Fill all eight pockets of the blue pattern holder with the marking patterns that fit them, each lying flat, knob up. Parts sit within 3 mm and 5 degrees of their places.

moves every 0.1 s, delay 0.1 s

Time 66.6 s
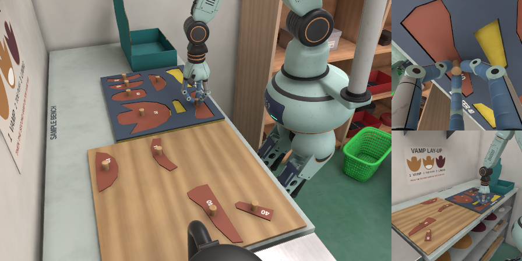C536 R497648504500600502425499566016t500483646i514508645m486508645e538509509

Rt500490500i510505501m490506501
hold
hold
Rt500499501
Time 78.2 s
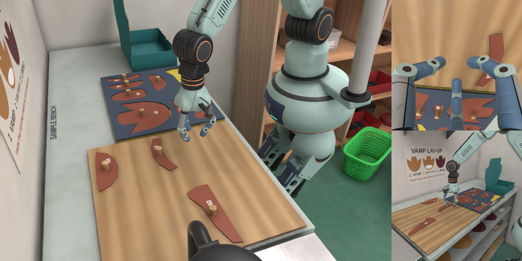C536 R495636430499600501400499503039t500472647i524514647m476514647e542518476

R512501439
R513500439
R512500441
R512502442499499500500
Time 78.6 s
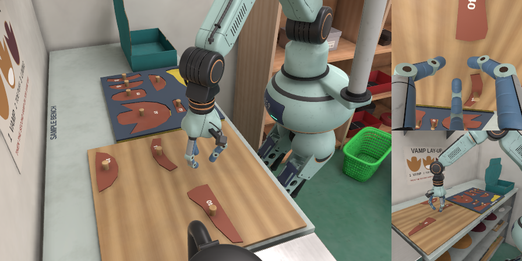C536 R501636403499600501400499503039t500472647i524514647m476514647e544529461

R510504449
R508506458
R506508470
R504510482
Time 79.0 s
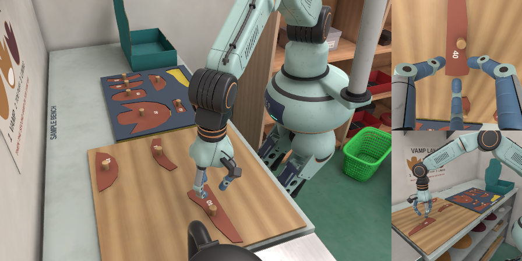C536 R505638382499600501400499502039t500472647i524514647m476514647e545541450

R501508491
hold
R500500500
hold
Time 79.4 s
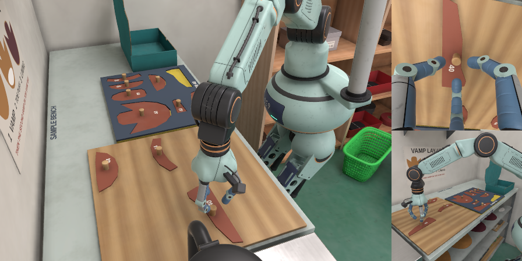C536 R506641378499600500400499502039t500472647i524514647m476514647e545544449

R500500500500500499500
hold
hold
R500512500t500513500i490494500m511494500
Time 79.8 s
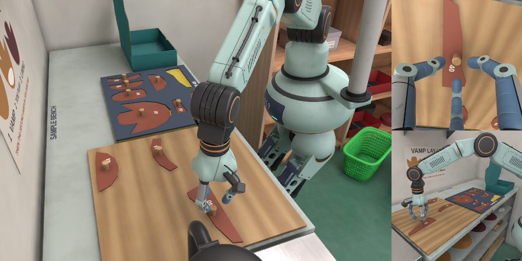C536 R506641378500600500400500502039t500472647i524514647m476514647e545544449

R500523499
R500522499i492495500m508495500
R500514500t500508496i489494495m510494495
R500507501t500516492i480488488m520488488
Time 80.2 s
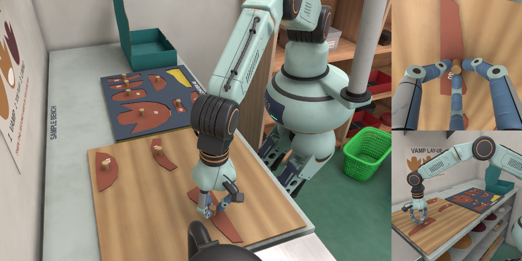C536 R506648378500600500400500502017t500484647i515508647m486508647e544548447

Rt500510495i488493493m512493493
Rt500510495i487493493m513492493
Rt500510495i487493493m513492493
Rt500511495
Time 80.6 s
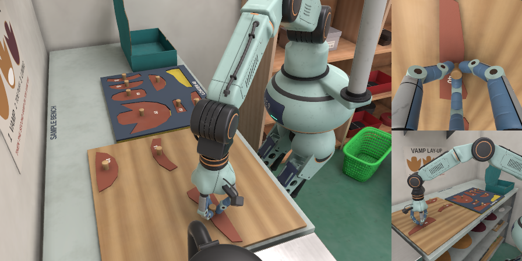C536 R506650378500600500400500502010t500487645i511506645m489506645e544549447

R500498500m514492492
R500491500
R501483500
R501476500t500510495i488493493m513492493
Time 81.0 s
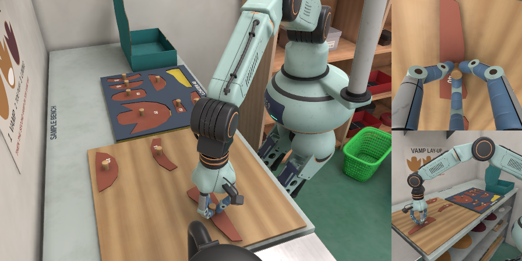C536 R506647378500600500400500502010t500487645i511506645m489507645e544546448

R500474500
R500483500t500509495m512493493
R500494500
Rt500509496i489494494
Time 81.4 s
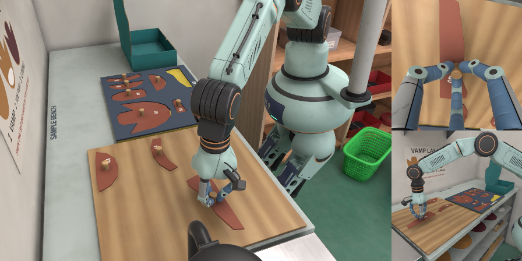C536 R506638378500600500400500502010t500487645i511506645m489507646e545543449

hold
R500500501
R499498509
R497496519
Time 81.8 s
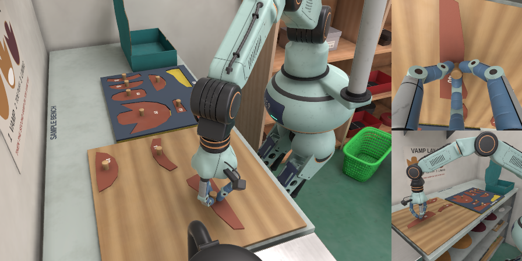C536 R506638379500600500400500502010t500487646i511506645m489506645e545542450

R495496531m511493493
R493497542t500508496i490494495m510493494
R492498553501500500500
R491499560501501500500
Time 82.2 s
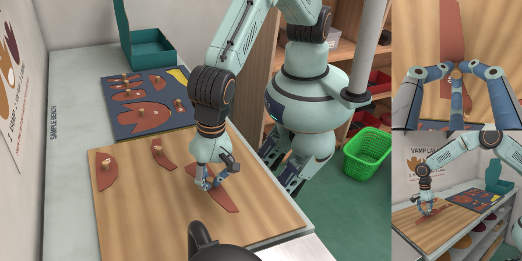C536 R503637394500600500400500502010t500487646i511506645m489506645e544530460

R490499563
R490499565i491495495m509494495
R491500564501501499500
R490500564t500507496
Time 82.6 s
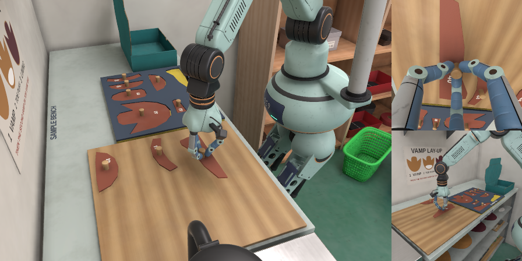C536 R499637422500600500400500503010t500487646i511506645m488506646e543518476

R490500564
R490500564502500500500
R490500564t500508496m510494494
R490500563t500510495i489494493m511493493
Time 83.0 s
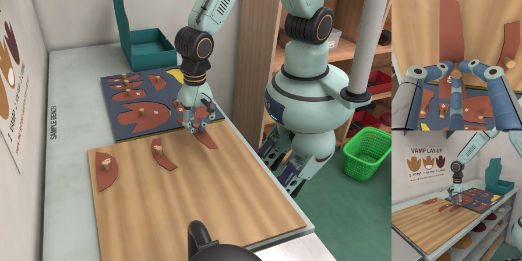C536 R495637451500600501400500504010t500487645i511506645m488506646e543511489

R490499563501501500500i489493493m512493493
R490499563i488493493
R490500564t500511495m513492492
R489500564
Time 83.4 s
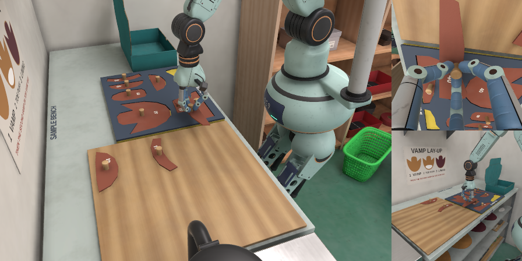C536 R491637479501600501400501505010t500487645i511506645m489506645e542507502

R489500564502501500500
R489500564
R489500564
R490500563501501500500t500510495i489494494m512493493
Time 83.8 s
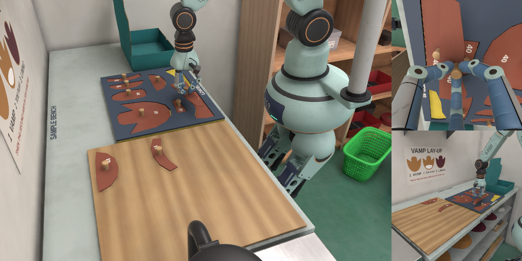C536 R486637508501600502400500506010t500487646i511506645m489506645e541507513

R489500564t500509495i490494494m511493493
R489500563
R489502563m511493494
R489504558502501500500m511493493
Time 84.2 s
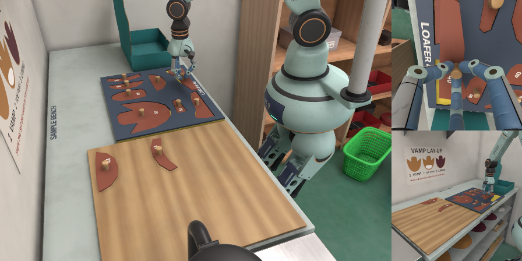C536 R482637536501600502400501507010t500487645i511506645m489506645e537509524

R491508548t500511495i488493493m513492492
R493512537
R495514523
R497513511
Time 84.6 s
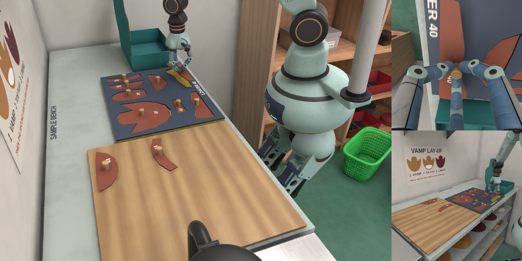C536 R479641556501600503400501507010t500487646i511506645m489506645e532514532

R498508503
Rt500510495i489493494m511492493
R500500500
Rt500509495i490494494
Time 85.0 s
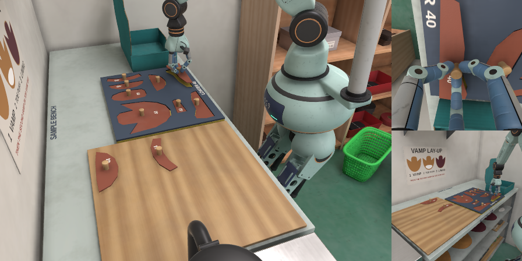C536 R478644557501600503400501507010t500487646i511506645m488506645e531515533

R500501500m511493494
R499505501500499499500t500509496m510493494
R499510501499498499500t500509495m511493493
R499511501
R500509501
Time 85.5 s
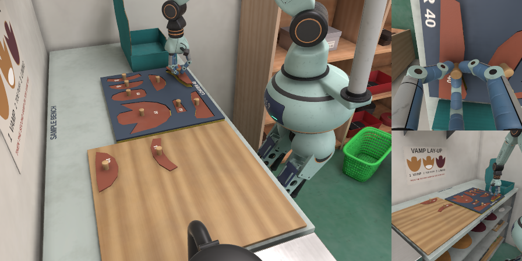C536 R478646558502600503400501506010t500487646i511506645m488506645e529517534

R500507500t500511495i489493494m512492493
R500505500t500512494i487492492m514492492
R500503500m514491491
hold
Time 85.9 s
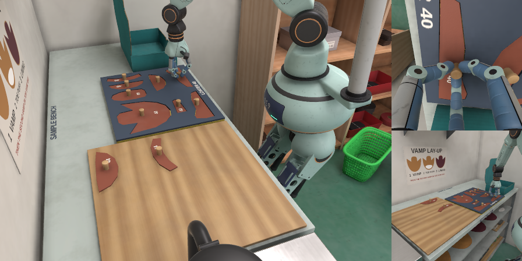C536 R478650558502600502400502506010t500487645i511506645m488506645e527519534

Rm513491492
Rm513492492
Rt500508496i491494495m510494494
Rt500503499i497498499m504498499
Rt500499500i501501500m499500500
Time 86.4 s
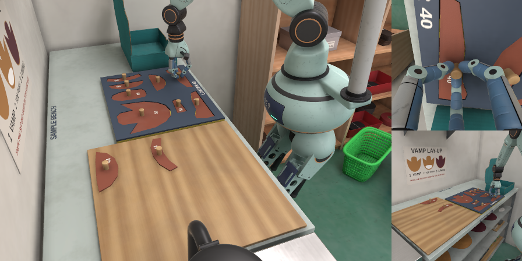C536 R478650558502600502400501506010t500487645i511506645m488506645e527519535

Rt500497500i503502500m497501500
Rt500495499i504502499m496502499
Rt500487500i512507500m489507500
Ri510506501
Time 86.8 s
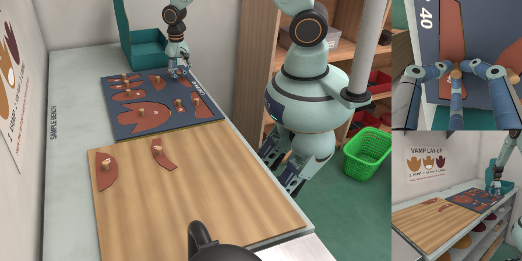C536 R478650558502600502400501506016t500483646i514507645m486507645e527519535

Rt500493501m493505501
Rt500498501i503502501m497502501
hold
R500498500
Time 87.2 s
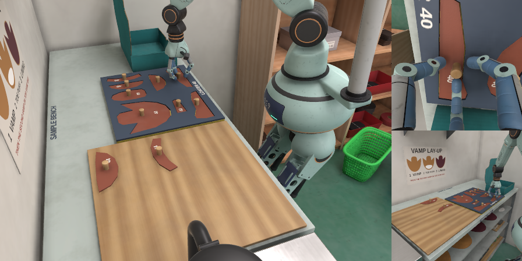C536 R478650558502600503400501506038t500472647i524513646m476513646e527519535

R500489500
R500479499
R502471491
R504465482
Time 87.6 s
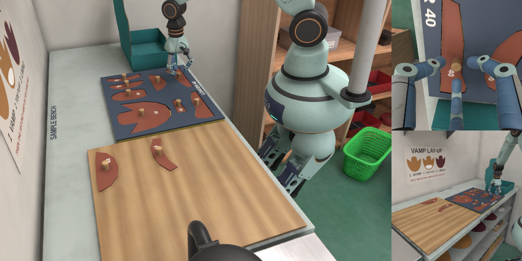C536 R478643557501600503400501506039t500472647i524513646m476514647e530516534

R507462470
R510461460
R511463455
R511464455
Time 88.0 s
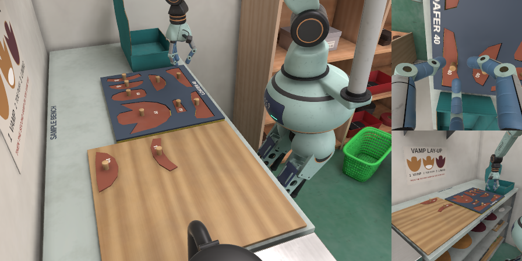C536 R482625540501600503400501506039t500472647i524513646m476514647e545504523

R509469460
R508474466
R505480477
R503487486
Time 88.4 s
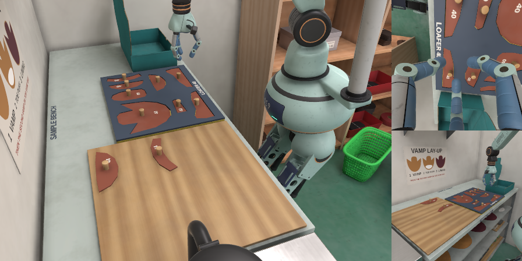C536 R486613526501600503400501506039t500472647i524513646m476514647e554500518

R501494493
hold
hold
hold
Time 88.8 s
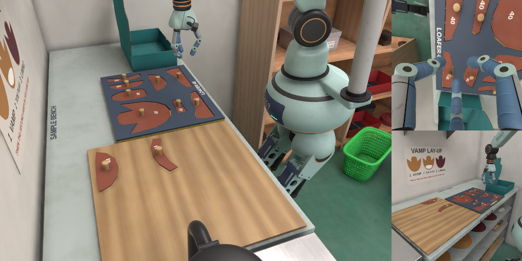C536 R486611524501600503400501506039t500472647i524513646m476514647e557499517

hold
hold
hold
hold
